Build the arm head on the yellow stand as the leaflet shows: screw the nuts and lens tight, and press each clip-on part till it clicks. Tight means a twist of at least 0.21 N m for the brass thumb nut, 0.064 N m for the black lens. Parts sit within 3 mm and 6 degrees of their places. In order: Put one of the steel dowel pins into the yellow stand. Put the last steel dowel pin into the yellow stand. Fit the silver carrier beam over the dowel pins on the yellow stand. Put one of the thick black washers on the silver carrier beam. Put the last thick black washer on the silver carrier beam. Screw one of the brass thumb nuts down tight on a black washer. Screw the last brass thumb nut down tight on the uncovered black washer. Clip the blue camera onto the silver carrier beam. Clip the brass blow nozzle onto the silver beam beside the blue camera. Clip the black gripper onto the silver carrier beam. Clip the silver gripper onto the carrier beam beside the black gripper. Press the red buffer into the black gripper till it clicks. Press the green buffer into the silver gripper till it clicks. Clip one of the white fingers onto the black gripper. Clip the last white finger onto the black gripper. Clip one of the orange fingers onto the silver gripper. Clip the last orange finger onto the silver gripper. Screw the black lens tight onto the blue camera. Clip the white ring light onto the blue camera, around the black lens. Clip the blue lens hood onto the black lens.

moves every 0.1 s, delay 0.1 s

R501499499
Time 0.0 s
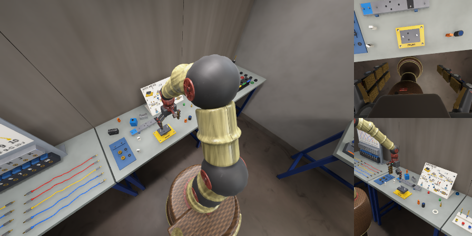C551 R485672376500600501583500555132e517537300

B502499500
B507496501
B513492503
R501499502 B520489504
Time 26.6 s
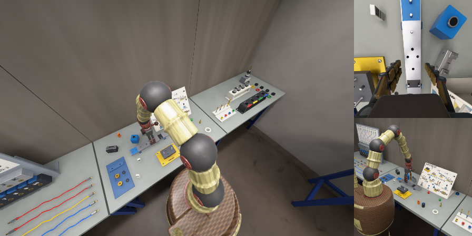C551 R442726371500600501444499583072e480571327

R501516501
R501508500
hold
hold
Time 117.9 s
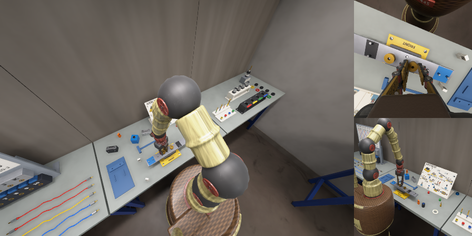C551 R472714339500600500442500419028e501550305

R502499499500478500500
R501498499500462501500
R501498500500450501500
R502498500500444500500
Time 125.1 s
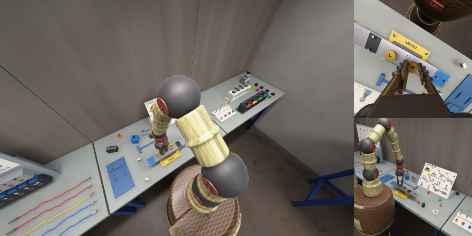C551 R472714339500600499449499414028e501551305

R501499500500510500500
R501499500500493500500
R501499500500477500500
R501498499500461501500
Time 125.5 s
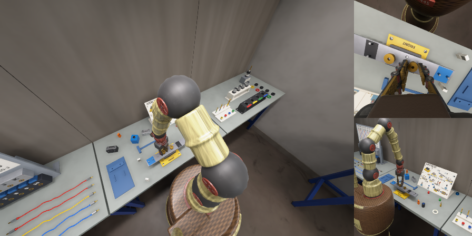C551 R472714339500600500449500414035e500551305

R502498499500450501500
R502498500500444501500
R501499500500443500500
R501499500500443500500
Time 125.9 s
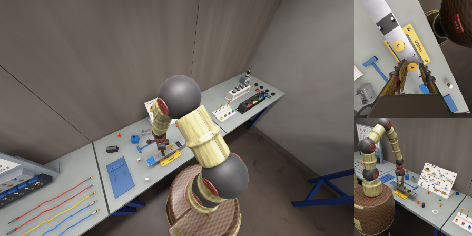C551 R472714339500600500520500402037e501550305

R501499499500443500500
R502498500500443501500
R502498500499443501500
R502499500499443500500
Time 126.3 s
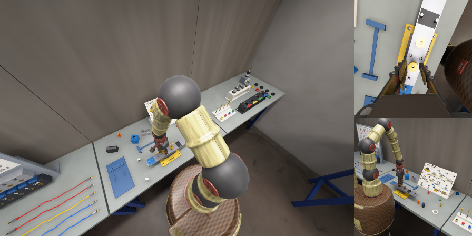C551 R472714339500600500591500458037e501550305

R501499500500443500500
R501499499500443501500
R501498499500443501500
R502498500500443500500
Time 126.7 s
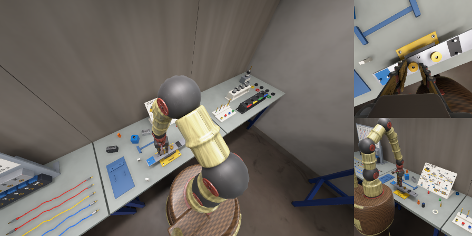C551 R472714339500600500596500529037e501551305

R502499500500443500500
R501499500500443501500
R501499499500445501500
R502498500500454500500
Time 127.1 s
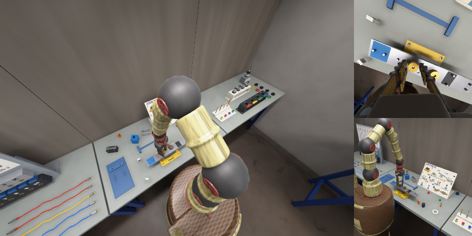C551 R472714339499600500533500594037e501551305

R502499500500467500484
R501499500500482500500
hold
hold
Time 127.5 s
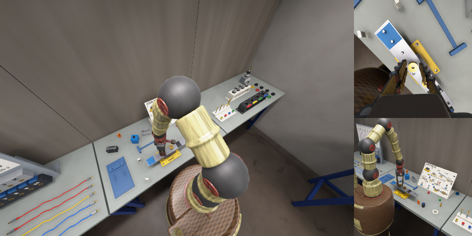C551 R472714339500600500502500600034e501551305

hold
hold
hold
hold
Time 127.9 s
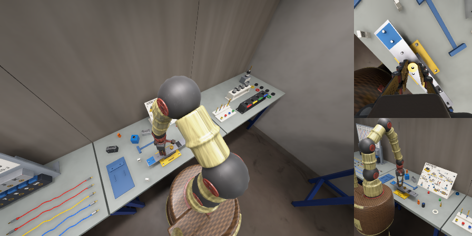C551 R472714339500600500503500600028e501551305

R502498498500500500490
hold
hold
hold
hold
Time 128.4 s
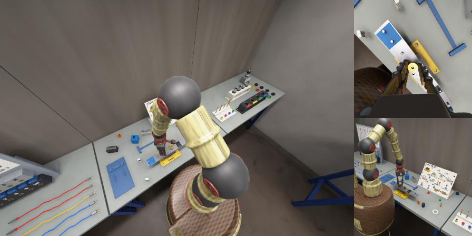C551 R472714339500600500502500600028e501551304

hold
R502498498499510500500
R502498498500522500500
R502498498500535500500
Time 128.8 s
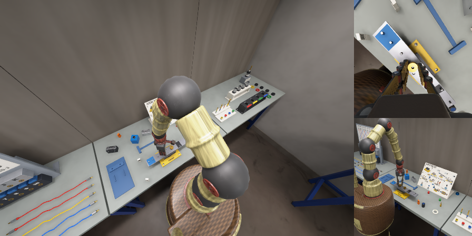C551 R472714339500600500512500599028e501551304

R502498498500544500500
R501498498500548500500
R501498498500549500500
R501498498500550500500
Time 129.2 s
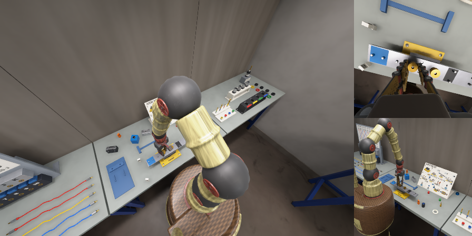C551 R472714339500600500574500567028e501551304

R501498498500550500500
R501498498499550500500
R501498498499550500500
R501498498500550500500
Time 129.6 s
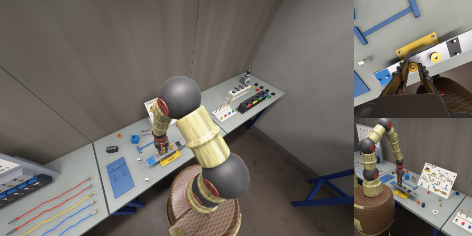C551 R472714339500600500600500502028e501551304

R500498499500549500500
R500498499500549500500
R500498499500548500500
R500498499500540500500
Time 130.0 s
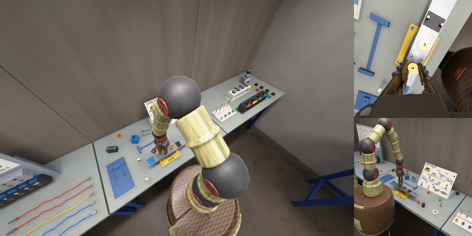C551 R472714339500600500577500437027e500551304

R500498499500531500500
R500498499499525500500
R500498499499523500500
R500498500500522500500
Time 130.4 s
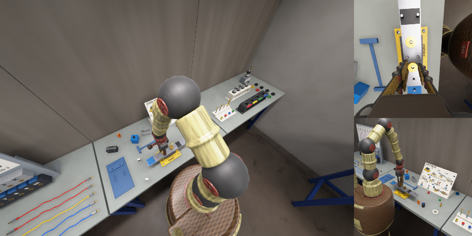C551 R472714339500600500547500412027e500551305

R501498500500522500500
R501498500500522500500
R501498500500521500500
R501498500500516500500
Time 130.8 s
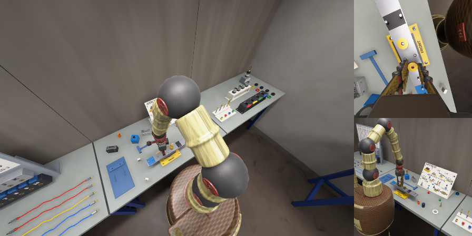C551 R472714339500600500519500402028e501551305

R502498500500511500500
R502498500500509500500
R502498500500508500500
R503498499500507500500
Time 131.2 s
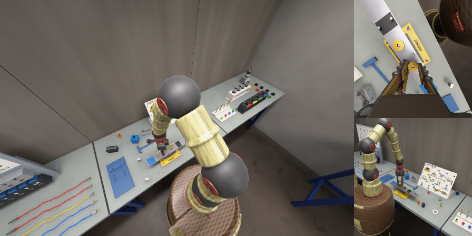C551 R472714339500600499506499400027e501551305

R503498499500507500500
R503498499500508500500
R503498499500508499500
R503498499500508499500
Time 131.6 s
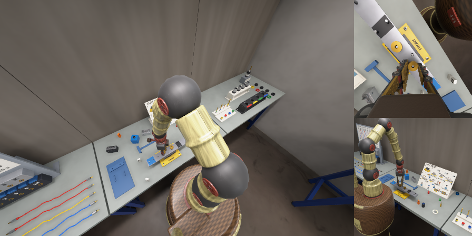C551 R472714339499600500495500400027e501551305

R503498499500508499500
R502498500500499500500
hold
hold
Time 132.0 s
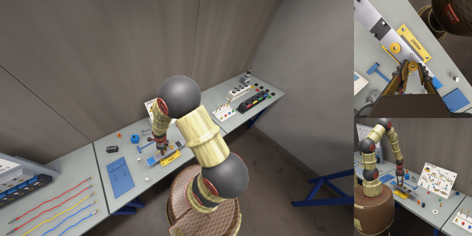C551 R472714340499600500492500400027e501551305

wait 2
R502498500500498500513
hold
R501499500500499500500
hold
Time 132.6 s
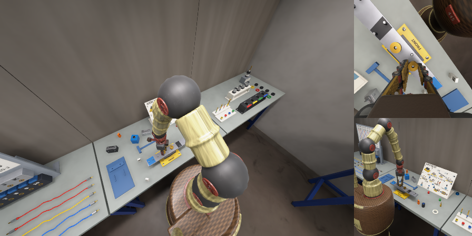C551 R472714340499600500493500400030e501551305

R501498499
R501498499
hold
hold
R502489500
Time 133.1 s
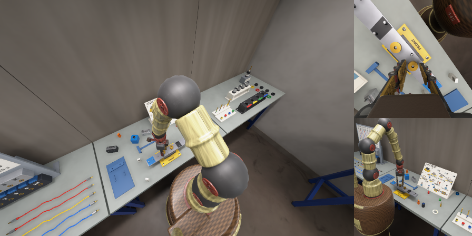C551 R472714339499600500493500400040e500551305

R502477500
R499464501500499500500
R495457503500497500530
R483453509500491500500
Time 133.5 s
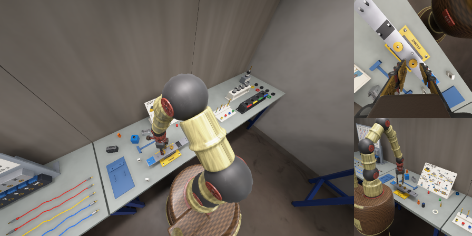C551 R471704340499600500494500400040e507544297

R469453517500483500500
R454464526499472500500
R445477530499462500500
R442490532499455500500
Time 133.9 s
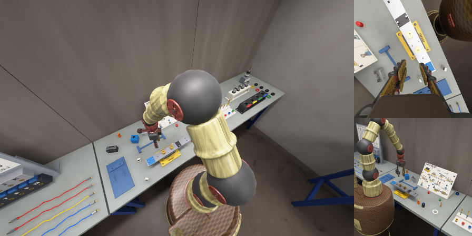C551 R456687348499600500525500403045e502542298

R443495531500452500500
R445498529500451501500
R445499529501451502500
R444505529501453502500
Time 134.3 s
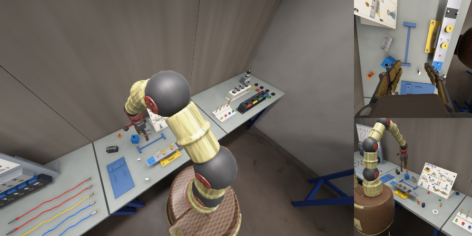C551 R432685360501600499581499442070e489550306

R445513530501457501500
R450527527501467501500
R460541522501477501500
R476551513500487502500
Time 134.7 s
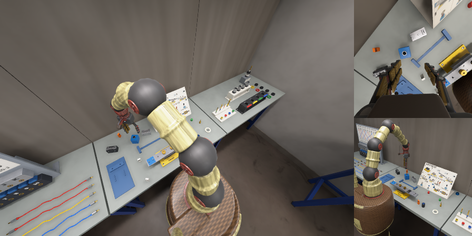C551 R412691371501600500599499490070e476560315

R490553506501494502500
R499543502501498502500
R501528499
R501513499
